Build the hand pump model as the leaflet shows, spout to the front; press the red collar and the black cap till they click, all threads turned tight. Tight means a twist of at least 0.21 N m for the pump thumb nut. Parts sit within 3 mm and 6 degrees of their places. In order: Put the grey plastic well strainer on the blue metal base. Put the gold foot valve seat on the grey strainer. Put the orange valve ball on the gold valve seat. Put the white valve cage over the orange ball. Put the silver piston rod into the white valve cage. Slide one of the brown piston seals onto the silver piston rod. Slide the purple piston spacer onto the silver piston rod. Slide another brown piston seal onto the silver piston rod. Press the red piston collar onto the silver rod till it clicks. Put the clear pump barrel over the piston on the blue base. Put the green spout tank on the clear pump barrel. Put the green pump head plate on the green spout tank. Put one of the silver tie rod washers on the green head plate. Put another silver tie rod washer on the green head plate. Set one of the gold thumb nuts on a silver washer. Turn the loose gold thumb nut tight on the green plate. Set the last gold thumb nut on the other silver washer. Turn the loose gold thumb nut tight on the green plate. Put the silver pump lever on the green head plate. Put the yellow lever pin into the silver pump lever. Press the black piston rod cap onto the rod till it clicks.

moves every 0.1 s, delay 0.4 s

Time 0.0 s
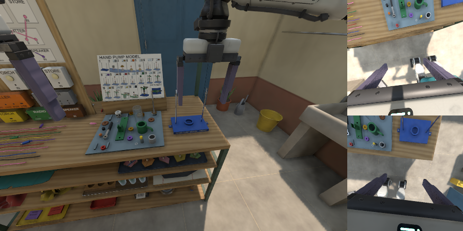C536 R522550336500600500600500510128e580496290 L422539299500600500599500510128e389485233 E495536

hold
R500497500 L500497500
R500490500e500491500 L500490500e500491500
R500482500e500482500 L500482500e500482500
R500479500e500478500 L500479500e500478500
R500481500e500479500 L500481500e500479500
R500486500e501484500 L500486500e499484500
L500493500
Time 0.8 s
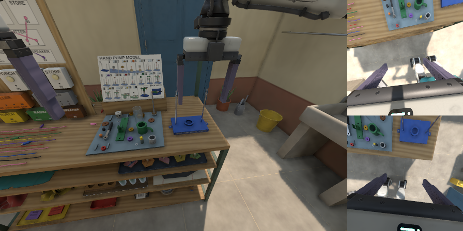C536 R522549336500600500600500510128e580497290 L422539299500600500599500510128e389486233 E495536

R500499500
hold
hold
L500500500
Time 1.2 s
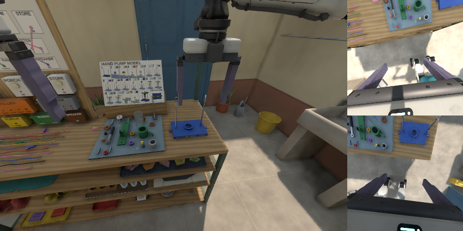C536 R522550336500600500600500510128e580496290 L422539299500600500599500510128e389485233 E495536

B500500499
B502500494
B504500484
B507500473
L501500501 B509500462
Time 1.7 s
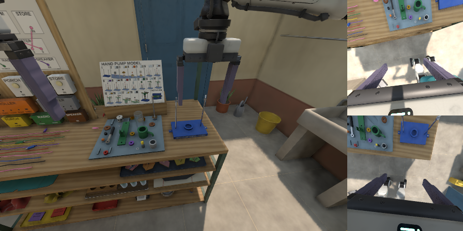C536 R522550336500600500600500510128e580496290 L422539299500600500599500510128e389485233 E495536

R502500500 B511499453
L501500501 B514499444
B516499437
L501500501 B517499431
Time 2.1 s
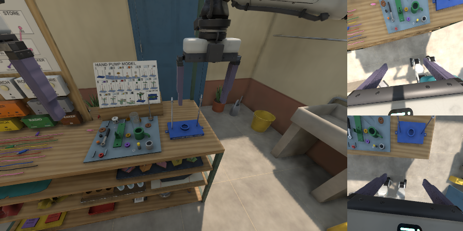C536 R522550336500600500600500510128e581496290 L422539300500600500599500510128e389485233 E495536

B518499426
R501500500 B518499422
B519499421
B519498421
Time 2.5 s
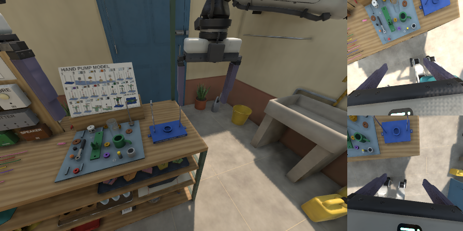C536 R523550336500600500600500510128e581496290 L422539300500600500600500510128e389485234 E495536

B519498423
B518499426
B517499430
B516499435
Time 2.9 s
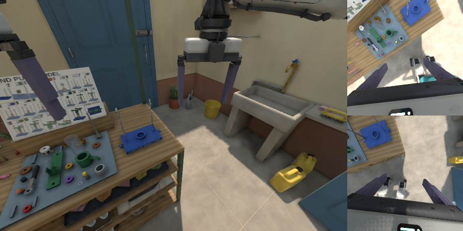C536 R523550336500600500600500510128e581496290 L423539300500600500599500510128e389485234 E495536

B514499443
B512500451
R499500499 B509500460
L499500499 B507500470
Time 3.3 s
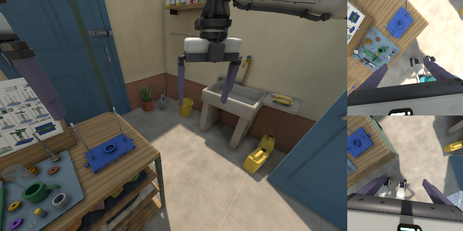C536 R523550336500600500600500510128e581496290 L423539300500600500600500510128e389485234 E495536

B505500482
R499500500 B502500493
L498500499 B504500505
R499499499 B510500519
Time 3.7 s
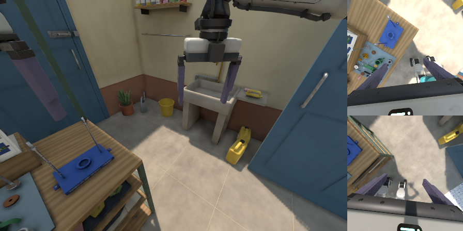C536 R523550336500600500600500510128e581496290 L422539300500600500599500510128e389485233 E495536

B518500534
R498501502 B525501548
L499501501 B530502558
B534502566
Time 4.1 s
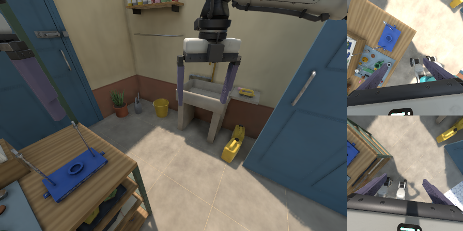C536 R522550336500600500600500510128e580496290 L422539300500600500599500510128e389485234 E495536

R499500500 L499500499 B537502571
B538502573
B537503571
R499500500 B534502566
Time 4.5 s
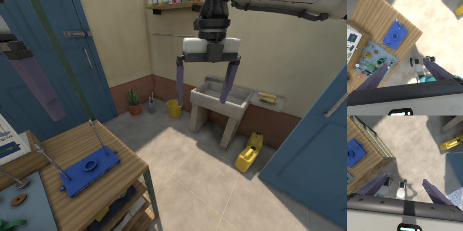C536 R522550336500600500600500510128e580496290 L422539299500600500599500510128e389485233 E495536

B529502557
B524501547
B518501534
R501499499 L501500500 B510500520
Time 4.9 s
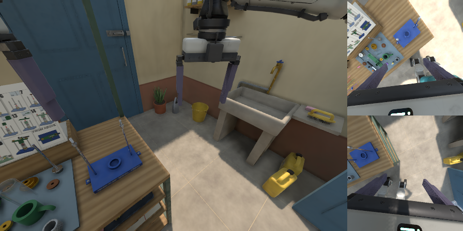C536 R522550336500600500600500510128e580496290 L422539299500600500599500510128e389485233 E495536

R502499499
L502499499
hold
hold
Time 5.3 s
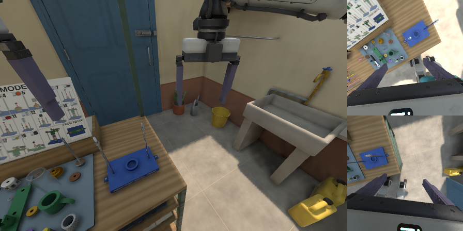C536 R522550336500600500600500510128e580496290 L422539299500600500599500510128e389485233 E495536

R500501501
hold
hold
hold
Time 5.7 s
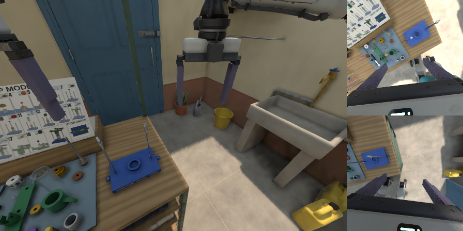C536 R522549336500600500600500510128e580496290 L422539299500600500600500510128e389485233 E495536

hold
E513503
E540508
E574514
E605520
E624524
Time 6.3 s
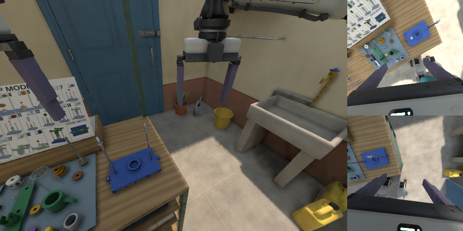C536 R522550336500600500600500510128e580496290 L422539299500600500599500510128e389485233 E495536

E629525
E618522
E592517
E556510
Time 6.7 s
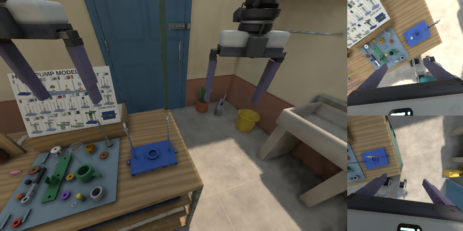C539 R549549328500600500599500484128e594495269 L443538318500600500599500484128e394484262 E510539

hold
hold
hold
hold
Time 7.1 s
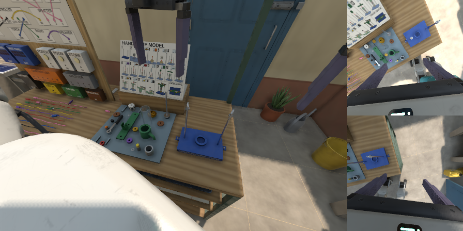C545 R592547292500600500578500437128e601493218 L495536336500600500578500437128e425482312 E539545

hold
hold
hold
L499500501
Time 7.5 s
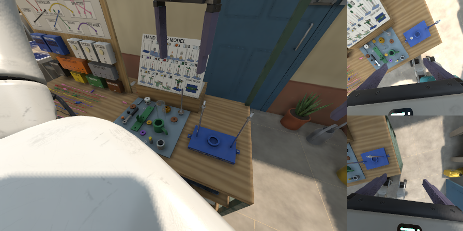C546 R598546283500600500572500430128e600492209 L505536336500600500572500430128e433481319 E545546

L497500502
L495499504501500500500e495499497
L491499506502500500500e493498494
L488498508503500500500e490498493
L485498510503500500500e488498492
L482498511503500500500e486498491
L479499512503499500500e483500490
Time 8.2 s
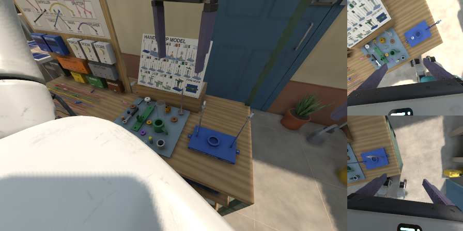C546 R598546283500600500572500430128e600492209 L503536337500600501572501430128e432482318 E545546

L476499513503499499500e481501488
L473500513503500499500e479501487
L471500513504501500500e478502486
L469502513503501500500e477504485
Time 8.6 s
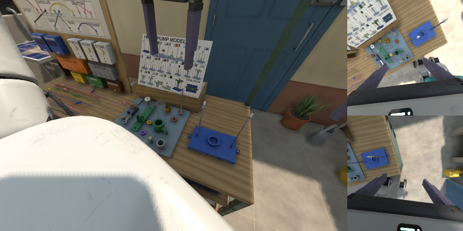C546 R598546283500600500572500430128e600493209 L496535342501600505572503431128e427481315 E545546

L467504512502501499500e476507484
L465506510502501499500e474509484
L465509508502502499500e474511484
L466511507501502498500e475514484
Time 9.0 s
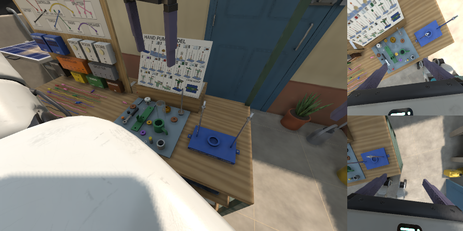C546 R598546283500600500572500430128e600492209 L484535347502599510572506431128e417482309 E545546

L468514505500503497500e475517485
L470518503500505497500e476519486
L473521501500506497500e477521487
L477524499499507497500e479523489
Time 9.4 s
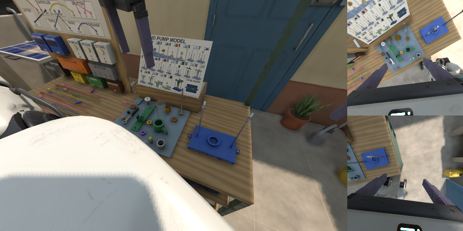C546 R598546283500600500572500430128e600493209 L469538351506599513570505429128e406486303 E545546

L481526497499508496500e480526491
L487528495499509495500e482527492
L492529493498510495500e484529495
L496529492498511495500e487529497
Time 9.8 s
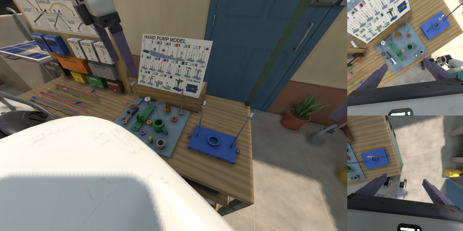C546 R598546283500600500572500430128e600493209 L457546352513598512565501424128e395495296 E545546

L502529492499513495500e489529499
L506529491500514494500e491530500
L510527490500514494500e493530502
L514525488500515494500e495529504
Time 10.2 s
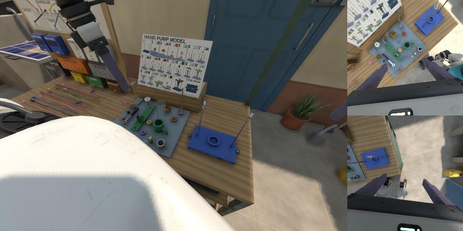C546 R598546283500600500572500430128e600493209 L452557350521597508554495416128e386508292 E545546

L517523488501515494500e497528505
L518520488501515494500e499526506
L519518488501515495500e500523507
L520516488502515495500e501522508
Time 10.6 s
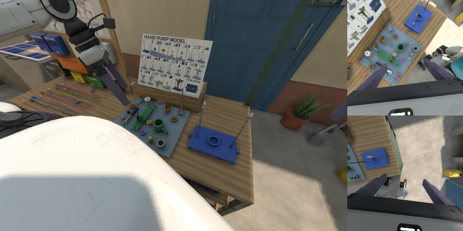C546 R598546283500600500572500430128e600493209 L455571346532595501533490406128e382521292 E545546

Re500500500 L520514488503514495500e502520507
L519511488503514495500e503517506
L518509489502513495500e504515508
L517508490502511496500e504513507
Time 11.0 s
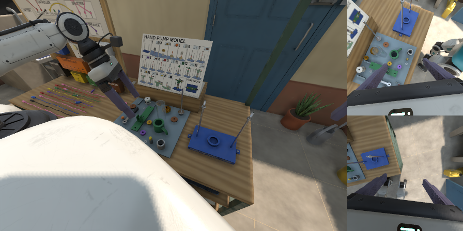C546 R598546283500600500572500430128e600492209 L463580340540592494509490401128e381532295 E545546

L515507491502510496500e504512506
L513505492503509496500e503509504
L511505492502508497500e502509504
L509503494502507498500e502507504
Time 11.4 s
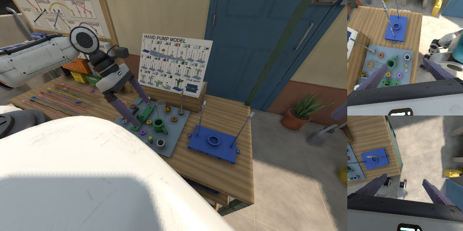C546 R598546283500600500572500430128e600492209 L471584336545589489488494401128e383539298 E545546

L507502496501505499500e503505505
L505501497501503499500
hold
hold
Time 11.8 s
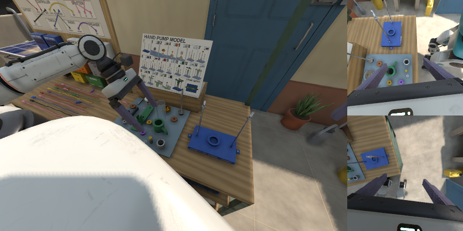C546 R598546283500600500572500430128e600493209 L477587332547587487476498403128e384544300 E545546

L500500499
hold
hold
R502500491 L500511501500502500460
R505501480 L500524501500503500460
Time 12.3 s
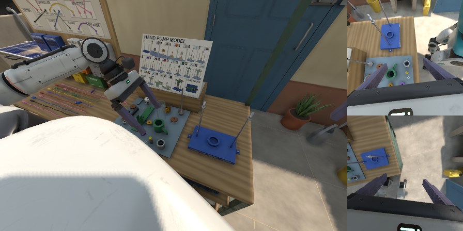C546 R598546283500600500572500430128e600493209 L479588331548587486471500404128e385546301 E545546

R508501468 L500538501500504500460
R511502458 L500549501500506500460e502498504
R512502453 L502554500500508500460e504497510
R512502451 L504552500501507500464e508497515
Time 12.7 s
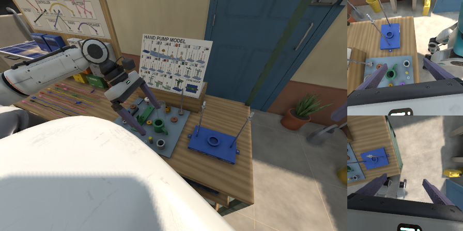C546 R598546282500600500572500430128e601493208 L479589331548587485470500405128e385546301 E545546

R512502451 L506541498501504500500
R512502451e503511455 L507528498
R512502451 L505516498
R512501451 L503508499
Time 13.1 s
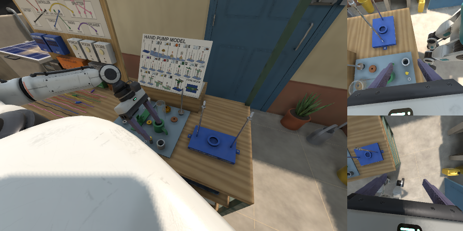C546 R602547265500600501572500430128e606494191 L479609331546586480461499408082e386544304 E545546

R512501451 L502503499
R512502451
R512502452
R511502454e493522467 L500500500
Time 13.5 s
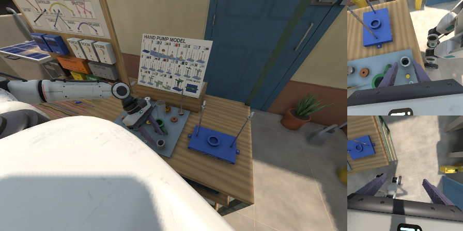C546 R608548244500600501572501430128e608500170 L482623330546586479458500409052e389543309 E545546

R509501464e493516475
R506501475e495511485
R504501488e497505493
hold
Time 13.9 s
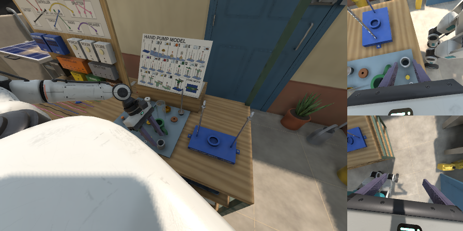C546 R613549223500600501572501430128e607510153 L482623330546586479458500409052e389543309 E545546

R500499500
hold
hold
hold
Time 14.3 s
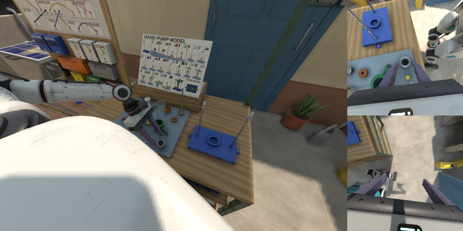C546 R616550211500600501572501430128e605516145 L482624330546587479458500409052e389543309 E545546

L503506499
L506512497
L506513497e508493512
L506511498e508492512
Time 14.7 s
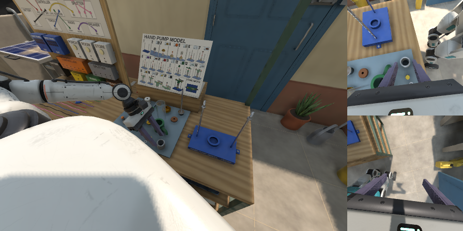C546 R616549211500600500572500430128e605516145 L482623330546587479458500409052e389543309 E545546

L505509498
L503507498500500500460
L502503499500500500460
L501501500500500500460
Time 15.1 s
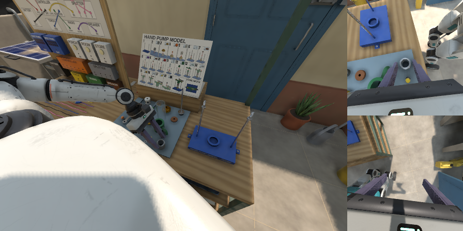C546 R616549211500600500572500430128e605516145 L485628329546587479458500409052e391541313 E545546

L500500500500500500460
L500499500
L501492500
L505484500
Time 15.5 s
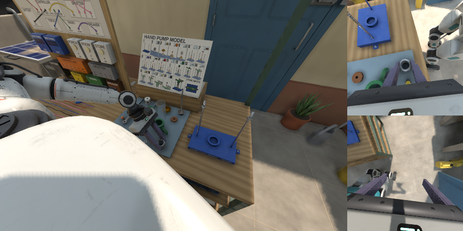C546 R616549211500600500572500430128e605516145 L486630329546586479458500409038e393540316 E545546

L519480501
L534481502500497500500
L542487503500490500500
L544493503500482500500
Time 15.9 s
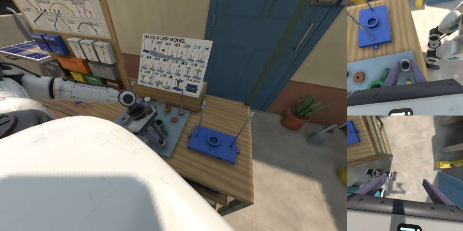C546 R616549211500600500572500430128e605516145 L486628329546587479458500409038e393540315 E545546

L542499501500478500500
L540502501500476500500
L538504499500476499500
L538504497500476499500
